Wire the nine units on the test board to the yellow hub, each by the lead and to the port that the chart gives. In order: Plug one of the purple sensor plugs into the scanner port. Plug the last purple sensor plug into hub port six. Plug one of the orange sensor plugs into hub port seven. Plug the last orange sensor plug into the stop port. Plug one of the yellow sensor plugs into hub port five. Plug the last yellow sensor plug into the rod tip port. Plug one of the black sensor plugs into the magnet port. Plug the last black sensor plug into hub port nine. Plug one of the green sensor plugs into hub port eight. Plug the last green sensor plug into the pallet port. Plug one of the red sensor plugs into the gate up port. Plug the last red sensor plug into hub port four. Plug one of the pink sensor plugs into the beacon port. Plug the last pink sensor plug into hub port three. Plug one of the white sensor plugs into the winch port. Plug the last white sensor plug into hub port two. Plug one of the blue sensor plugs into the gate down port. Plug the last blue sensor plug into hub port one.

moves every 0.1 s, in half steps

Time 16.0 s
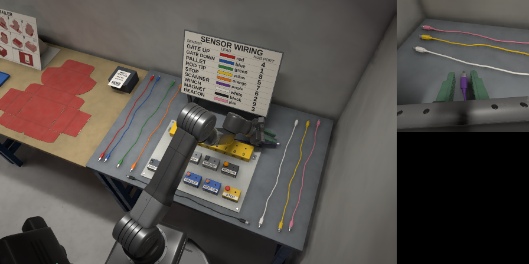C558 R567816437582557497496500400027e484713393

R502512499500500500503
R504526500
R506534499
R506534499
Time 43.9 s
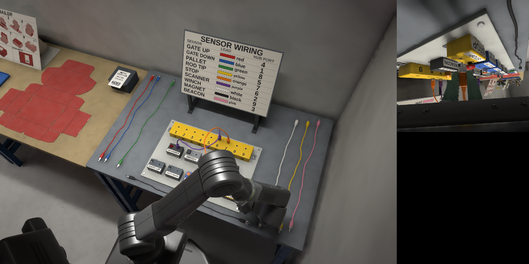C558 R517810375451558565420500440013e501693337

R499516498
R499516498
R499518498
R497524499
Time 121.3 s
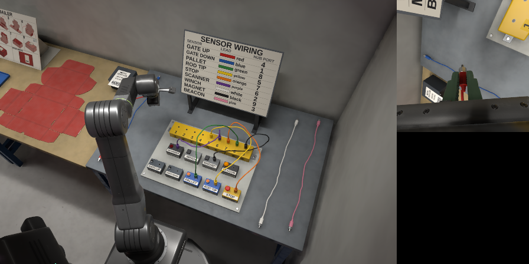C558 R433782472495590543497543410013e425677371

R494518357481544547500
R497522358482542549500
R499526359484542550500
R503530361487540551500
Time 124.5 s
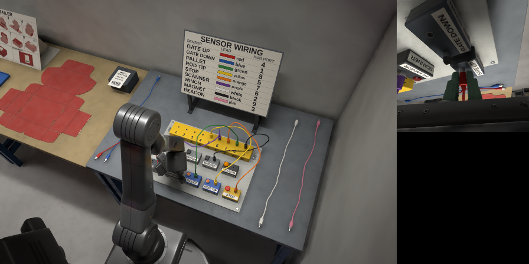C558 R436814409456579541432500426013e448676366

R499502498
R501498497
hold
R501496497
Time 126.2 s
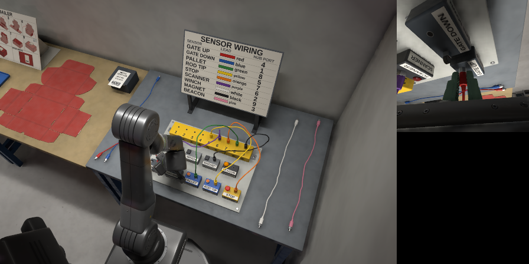C558 R436814409456580540432500427013e446675366

hold
hold
hold
R503492496
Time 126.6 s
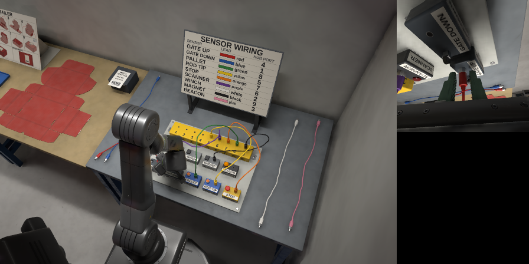C558 R435814409456580540432500427023e447675366

R512470484
R518444471497502504500
R507422459487508510500
R488418461473516517500
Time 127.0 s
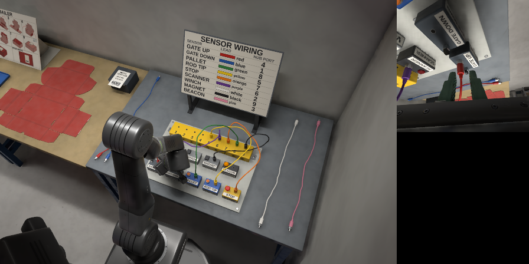C558 R438803404455580538430495428023e442669352

R461436478457522522500
R436460501448528522503
R416480522443530520500
R403490536442534514504
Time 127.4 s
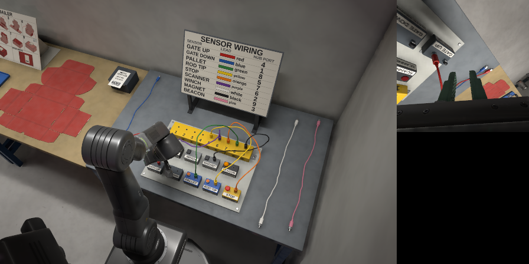C558 R426794403448583519422462451024e434667344

R394502548441536510500
R388508553441538505500
R386516559440538503500
R386520559440540499500
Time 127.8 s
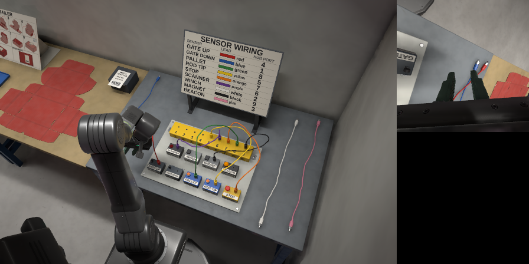C558 R406794412447585499416447488027e426671359

R387526556439542493500
R389532552436544488500
R392540549430548482500
R397548541430548477500
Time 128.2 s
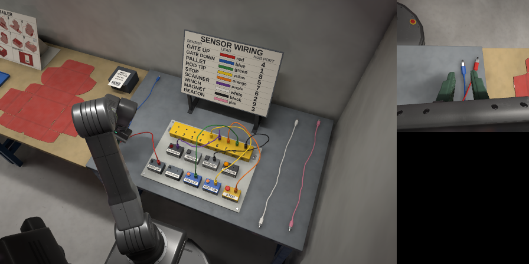C558 R382801424450583476416460537027e412683380

R405556527438542475500
R419560515452532476500
R444552502471520484500
R468540492487510493500
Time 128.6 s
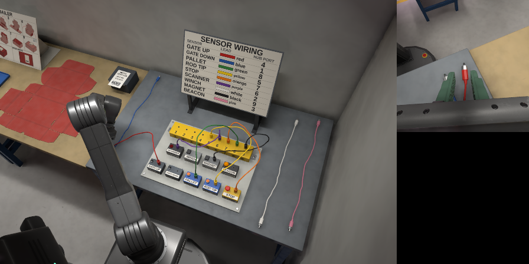C558 R362814429456577454427499569027e399698394

R489520492
hold
hold
hold
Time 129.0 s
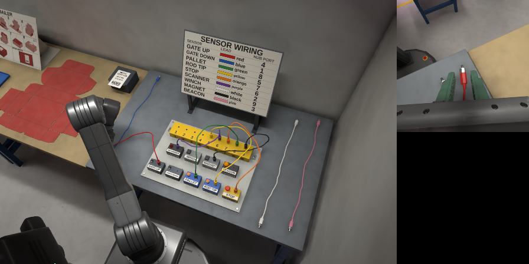C558 R360817428455577454428500570027e398700395

hold
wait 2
R500512496500500500503
R498526492
R495534491
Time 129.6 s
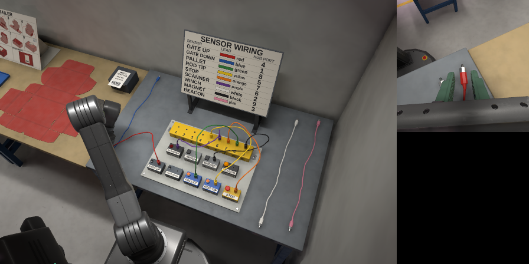C558 R360820428455577454428500570028e397702396

R495532491
R499526494
R500518496
hold
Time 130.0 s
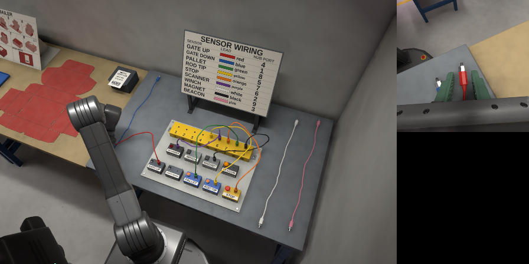C558 R359826427455577454428500570030e395705399

hold
R502498499500500500470
hold
hold
hold
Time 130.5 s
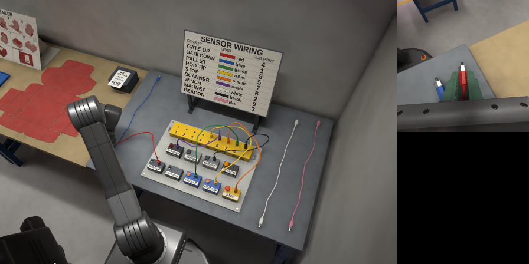C558 R359826427455576454428500570014e395705399

hold
hold
R514470501
R534440504501502497500
R569420512503514489500
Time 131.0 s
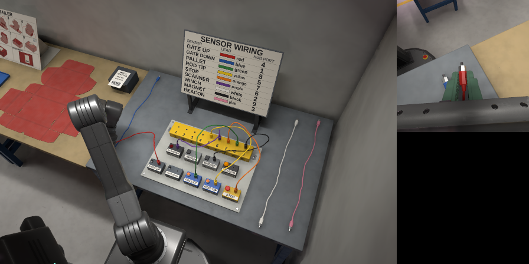C558 R364818428456578455430501571013e398701396

R597420517502526478500
R614428524502544462500
R622438526501558449500
R626448526498570439500
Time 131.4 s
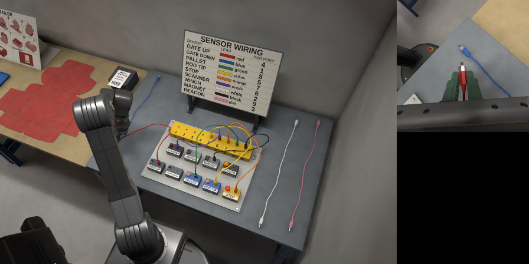C558 R388803434467589470461517591013e410687385

R631458526497576433500
R635468525491574430500
R638472522485568428500
R640476521482560430500
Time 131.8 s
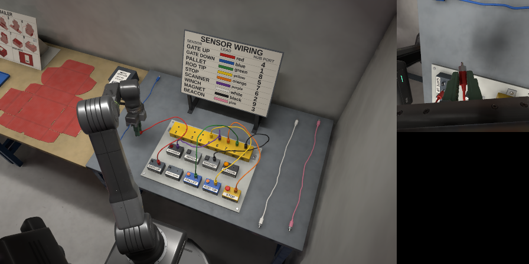C558 R417796439500596471523528593013e415684381

R639478519481552433500
R639480516480544436500
R640480514482540439500
R641484511484536442500
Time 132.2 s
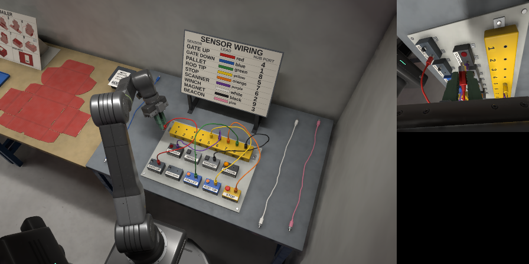C558 R446792443528584454562520576013e420691391

R641490511487530448500
R641504511488524454500
R637518511492520461500
R617542508493514472500
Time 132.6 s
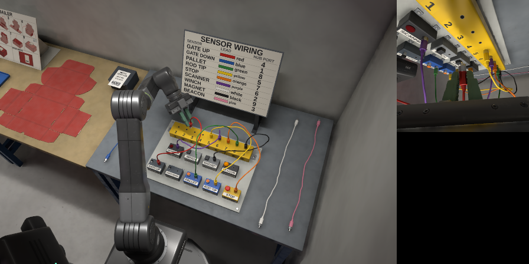C558 R475794446543570442579503562013e431702403

R588562506497508483500
R552564503
R523552501
R506530499
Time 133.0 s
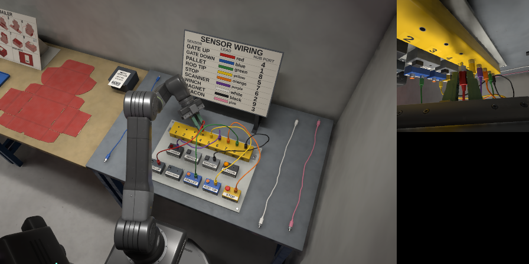C558 R484806446545567441580500560013e437712410

R501512497
hold
hold
hold
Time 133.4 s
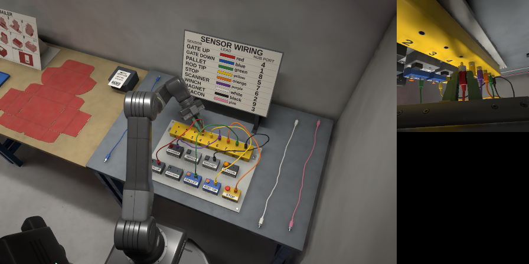C558 R484807446545567441580500560013e437713411

hold
hold
R499500498
hold
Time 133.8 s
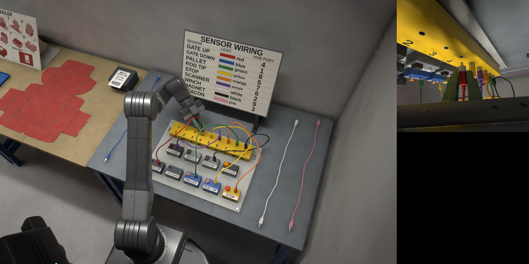C558 R484807446545567441580500560013e437713411

hold
hold
R501504497
R501512497
R501516497
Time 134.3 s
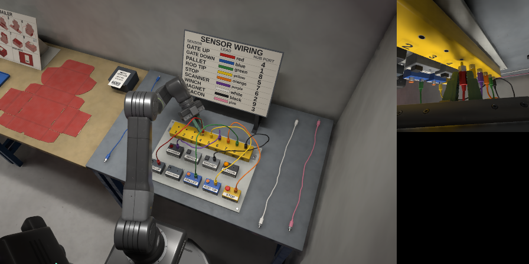C558 R484809446545567441580500560013e437713411

R501516497
R499516498
R501518497
R501520497500500500500
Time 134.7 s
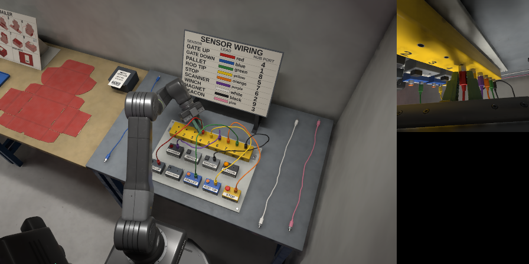C558 R484811447545566440580500560013e437715412

R501522497
R501518497
R501512497
R501506497
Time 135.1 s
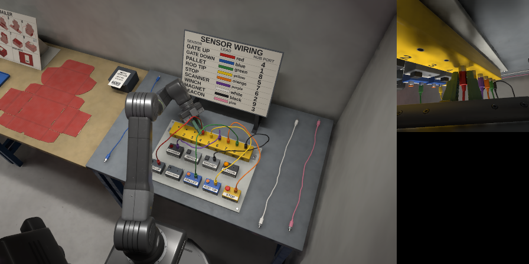C558 R484812447546565440580500560013e437717413

R501498497
hold
R501496497
hold
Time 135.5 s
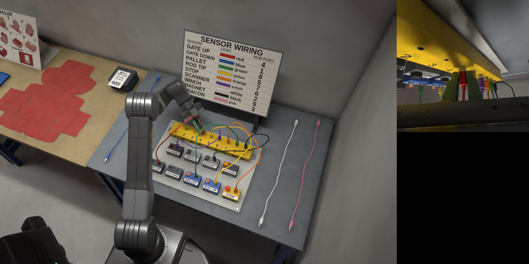C558 R484812447545567440580500560013e437716413

hold
R501498497500500500510
hold
hold
hold
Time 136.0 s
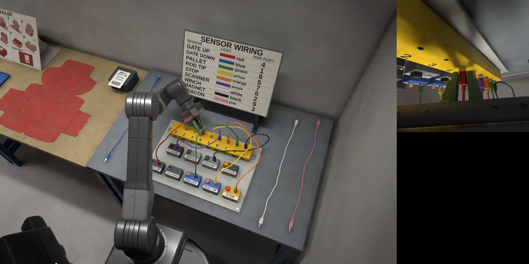C558 R484812446545567441580500560023e437716412

hold
R499498498
R488486502
R470466512
